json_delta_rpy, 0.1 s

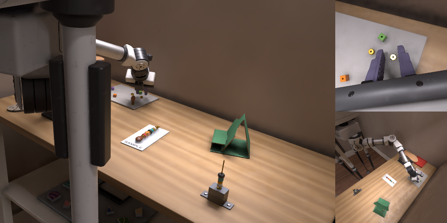R 961 21 38, 60 11 -79, 16 -99 -1, 25. Base. Camera -351 -400 572, 89 20 -41, 26 -96 9

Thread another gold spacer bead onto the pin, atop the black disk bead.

{"arm": {"position": {"x": 0.0, "y": 0.1, "z": -3.8}, "grip": 0.00}}
